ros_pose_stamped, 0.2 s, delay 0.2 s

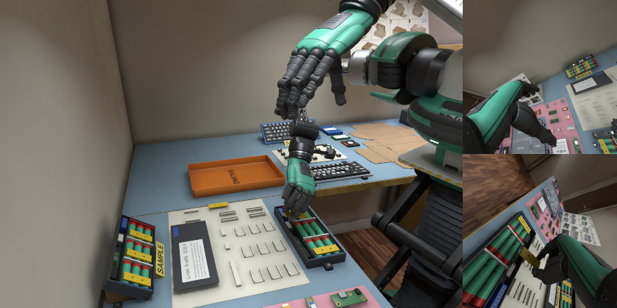R 434 -157 77, 45 -10 -89, 23 97 1, 7, tips 15 31 125, 16 62 126, 7 44 67, -10 41 60, -22 41 54. L 519 -9 408, 0 0 -100, -100 0 0, 96, tips 15 12 123, 21 -106 124, 4 -106 125, -13 -107 122, -28 -104 102. Base. Camera 833 347 531, -39 -82 -41, -90 44 -3
right_pose: {position: {x: 0.4342, y: -0.1567, z: 0.0772}, orientation: {x: 0.113, y: 0.965, z: -0.022, w: 0.235}}
right_gripper: {position: 0.0068}
right_thumb: {thumb_x: 0.0149, thumb_y: 0.0312, thumb_z: 0.1248}
right_index: {index_x: 0.0158, index_y: 0.0619, index_z: 0.1259}
right_middle: {middle_x: 0.0068, middle_y: 0.0442, middle_z: 0.0669}
right_ring: {ring_x: -0.0096, ring_y: 0.0415, ring_z: 0.0597}
right_little: {little_x: -0.0218, little_y: 0.0409, little_z: 0.0542}
left_pose: {position: {x: 0.5189, y: -0.0094, z: 0.4084}, orientation: {x: 0.707, y: -0.707, z: 0.000, w: 0.000}}
left_gripper: {position: 0.0960}
left_thumb: {thumb_x: 0.0150, thumb_y: 0.0120, thumb_z: 0.1231}
left_index: {index_x: 0.0211, index_y: -0.1057, index_z: 0.1242}
left_middle: {middle_x: 0.0040, middle_y: -0.1062, middle_z: 0.1253}
left_ring: {ring_x: -0.0126, ring_y: -0.1069, ring_z: 0.1215}
left_little: {little_x: -0.0281, little_y: -0.1044, little_z: 0.1022}
base: {forward: 0.0000, left: 0.0000, turn_left: 0.000}

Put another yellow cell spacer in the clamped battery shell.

right_pose: {position: {x: 0.3979, y: -0.1237, z: 0.0501}, orientation: {x: 0.112, y: 0.962, z: -0.023, w: 0.247}}
right_gripper: {position: 0.0000}
right_thumb: {thumb_x: 0.0157, thumb_y: 0.0372, thumb_z: 0.1228}
right_index: {index_x: 0.0166, index_y: 0.0552, index_z: 0.1240}
right_middle: {middle_x: 0.0068, middle_y: 0.0441, middle_z: 0.0679}
right_ring: {ring_x: -0.0097, ring_y: 0.0417, ring_z: 0.0602}
right_little: {little_x: -0.0208, little_y: 0.0399, little_z: 0.0542}
left_pose: {position: {x: 0.5188, y: -0.0094, z: 0.4082}, orientation: {x: 0.707, y: -0.707, z: 0.000, w: 0.000}}
base: {forward: 0.0001, left: -0.0001, turn_left: 0.000}
